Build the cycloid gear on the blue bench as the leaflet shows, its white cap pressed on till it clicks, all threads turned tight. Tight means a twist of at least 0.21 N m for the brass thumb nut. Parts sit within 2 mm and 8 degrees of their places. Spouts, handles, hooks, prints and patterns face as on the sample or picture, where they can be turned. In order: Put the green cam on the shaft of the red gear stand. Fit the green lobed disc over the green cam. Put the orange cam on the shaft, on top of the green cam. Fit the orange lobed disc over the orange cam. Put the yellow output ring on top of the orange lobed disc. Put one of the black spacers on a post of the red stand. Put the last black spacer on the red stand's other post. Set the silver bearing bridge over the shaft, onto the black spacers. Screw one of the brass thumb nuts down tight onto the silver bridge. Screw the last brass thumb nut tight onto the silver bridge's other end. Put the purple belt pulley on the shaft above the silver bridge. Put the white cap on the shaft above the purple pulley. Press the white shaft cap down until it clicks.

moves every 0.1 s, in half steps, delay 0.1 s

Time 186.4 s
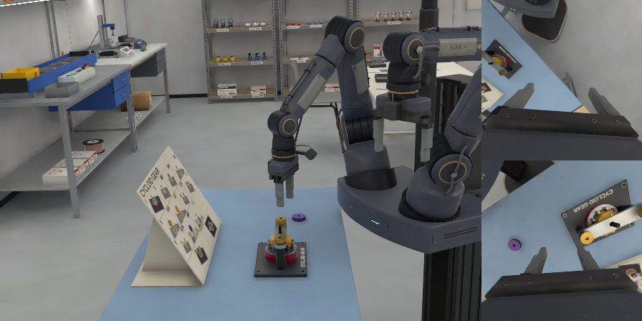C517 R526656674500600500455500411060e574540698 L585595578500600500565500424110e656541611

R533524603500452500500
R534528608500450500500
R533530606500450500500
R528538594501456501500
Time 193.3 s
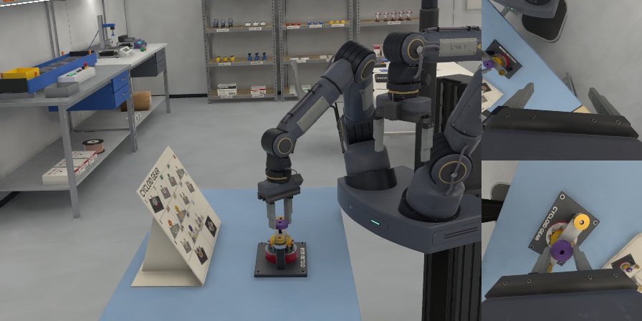C517 R521661643500600500418500443042e576556673 L585595578500600500565500424110e656541611

hold
hold
R500506503
R500512503
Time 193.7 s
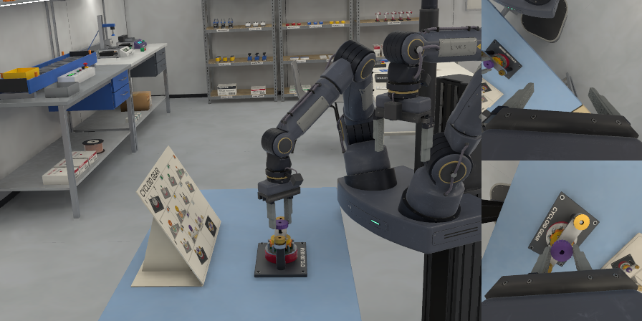C517 R521661643500600499418500443042e576556673 L585595578500600500565500424110e656541611

R500516503
R500516503
R500512503
R500508503500500500510
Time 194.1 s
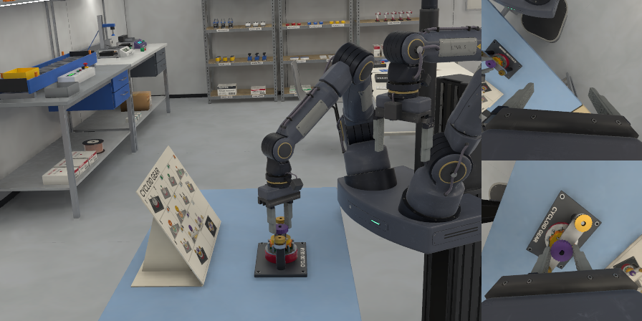C517 R521665643500600499418500443042e575557672 L585595578500600500565500424110e656541611

R500504503500500500507
hold
hold
hold
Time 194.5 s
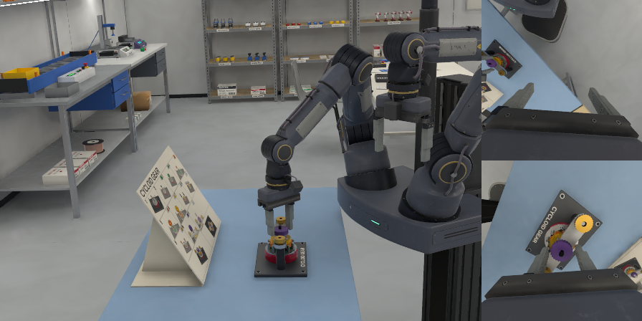C517 R520666643500600500418500443052e574558672 L585595578500600500565500424110e656541611

hold
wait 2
R501488501
R501476501
R500460503
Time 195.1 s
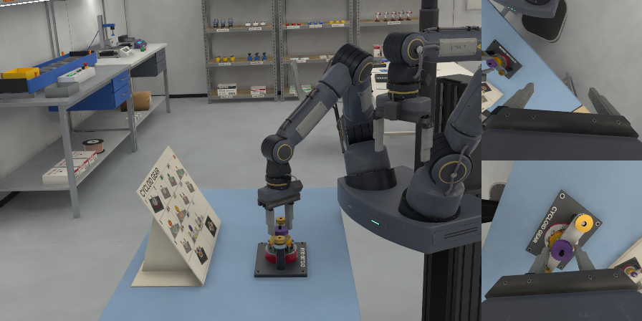C517 R520666643500600500418500443049e575558672 L585595578500600500565500424110e656541611

R499452507
R495452514
R490456526500500500488
R485466537
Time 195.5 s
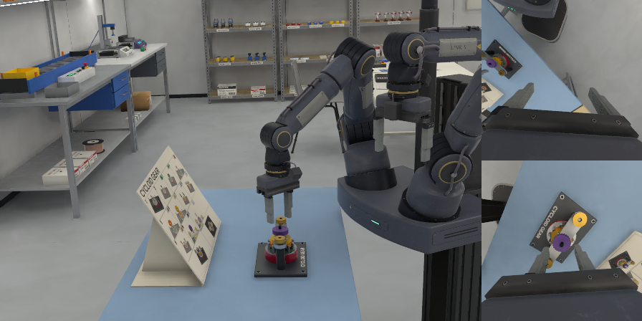C517 R520656644500600499418500443049e577554676 L585595578500600500565500424110e656541611

R479476543500498500500
R477486549
R475492553500498500500e487490518
R469496569
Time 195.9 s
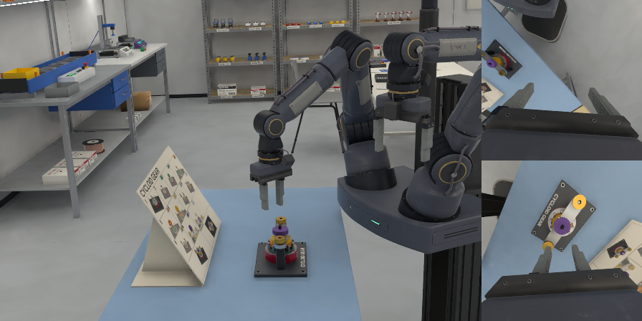C517 R516651652500600499418500442040e575550682 L585595578500600500565500424110e656541611

R460502585501498501500
R450508598500496500500
R448512604500496500500
R449514605
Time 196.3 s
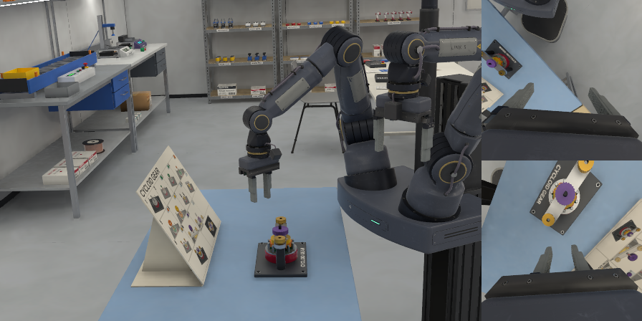C517 R507651670500600500420500441037e568547688 L585595578500600500565500424110e656541611

R449514608500498500500
R449512605500496500500
R448514607501496501500
R446514606501496501500e446514538
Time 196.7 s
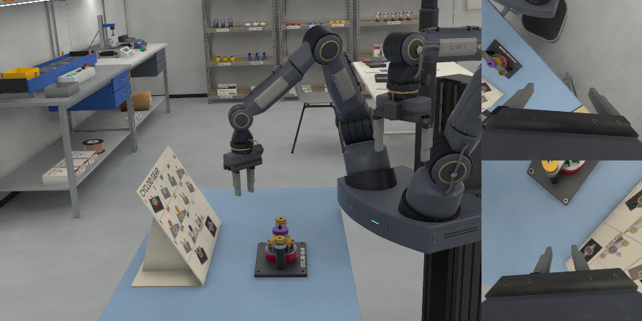C517 R495654693500600499421500439037e556547698 L585595578500600500565500424110e657541611

R448514604500496500500e446518538
R448512604e445520542
R448514607500498500500
R448514607501496501500
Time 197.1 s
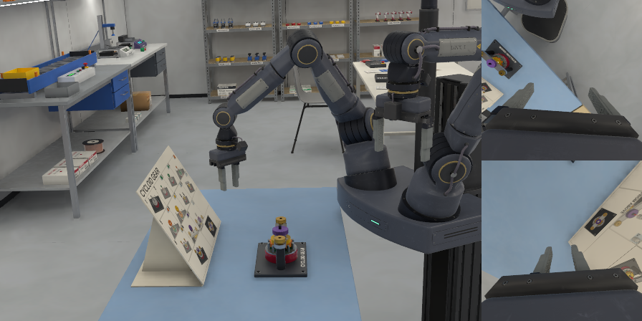C517 R483658715500600499423500437037e544550707 L585595578500600500565500424110e657541611

R449514605501496501500
R448514607
R450514601499496501500
R448514604
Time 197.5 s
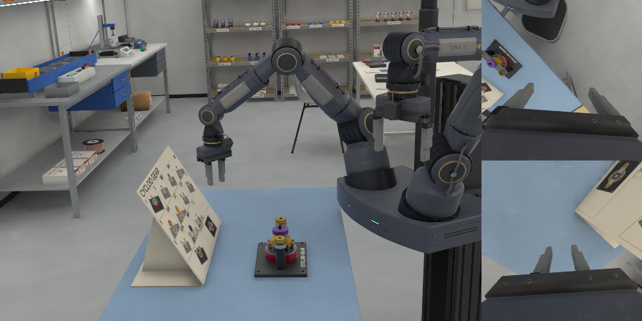C517 R472661738500600500424500435037e532557718 L585595579500600500565500424110e657541611

R448512604500496500500
R448514607
R449516603501498501500e454568556
R449522603500496503500e457578558
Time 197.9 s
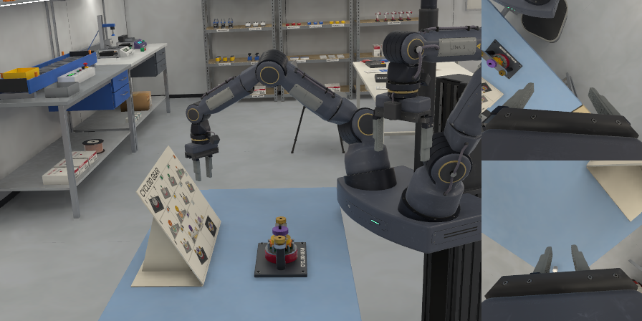C517 R460664761501600500426500433037e522568731 L585595579500600500565500424110e657541611

R452530597
R462540579500498500500
R470546562501498501500
R482542538
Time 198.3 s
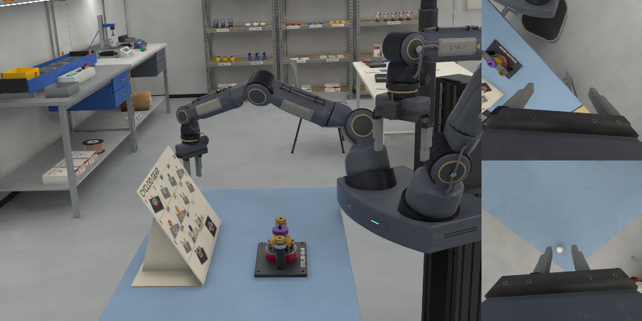C517 R450671782501600499427500431037e514587745 L585595579500600500565500424110e657541611

R492532517
R497518503
R500508500
hold
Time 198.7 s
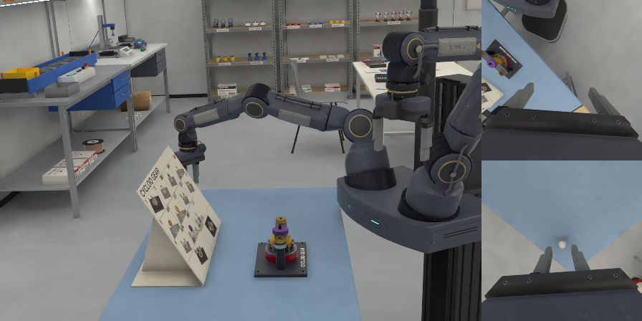C517 R447679787500600500428500431037e512596750 L585595579500600500565500424110e657541611

hold
hold
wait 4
R504498498
hold
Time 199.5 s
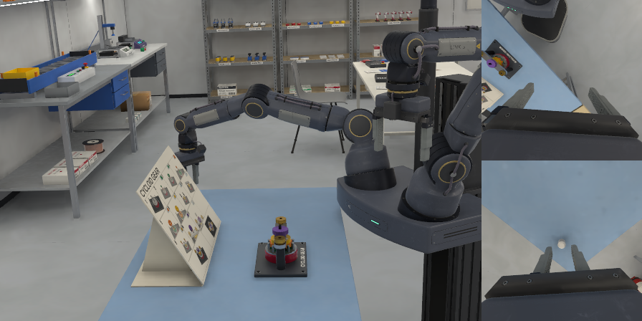C517 R447679787500600500428500431037e512596750 L585595579500600500565500424110e657541611

hold
hold
R503508497
R504518496
R506528497
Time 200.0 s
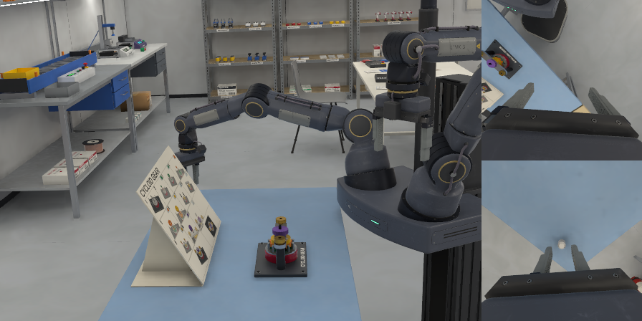C517 R447680787500600500428500431037e512596750 L585595579500600500565500424110e657541611

R503530500
R503522500
R501510499
R501502499
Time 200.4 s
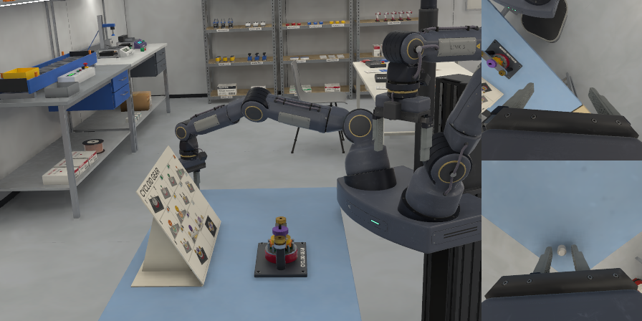C517 R447686787500600500428500431037e511599750 L585595579500600500565500424110e657541611

hold
hold
R503498500500500500470
hold
hold
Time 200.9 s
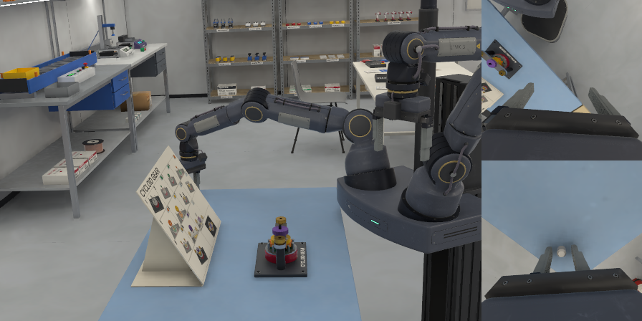C517 R447687786500600500428500431037e511599750 L585595579500600500565500424110e657541611

hold
hold
hold
hold
